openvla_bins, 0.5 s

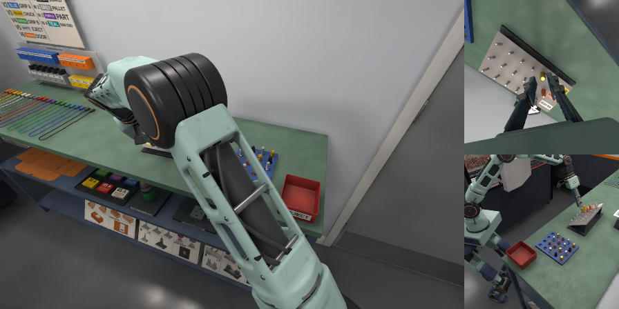R -256 -53 761, 15 33 93, -78 62 -9, 27. Base. Camera 562, 0 -75 -66

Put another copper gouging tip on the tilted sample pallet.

198 128 84 101 128 143 51 128 128 128
